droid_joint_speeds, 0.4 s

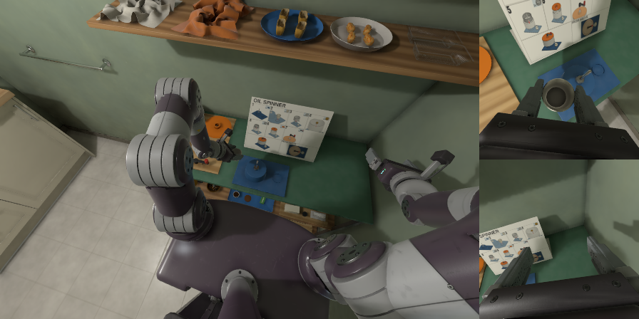R joints 40 -14 32 136 -52 -41 -155, 403 -324 449, 87 -5 -49, -7 -100 -2, 94. L joints 18 18 61 99 124 41 2, 421 177 199, 53 -40 -75, -60 -80 0, 53. Torso joints 888. Base. Camera 4 21 927, 46 16 -87, 32 -95 0

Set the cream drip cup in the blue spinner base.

[0.00, 0.00, 0.00, 0.00, 0.00, 0.00, 0.00, 0.00, -0.64, -0.20, -0.04, 0.15, 0.08, -0.06, 0.11, 0.48, 0.000, 0.000, 0.000, 0.000]
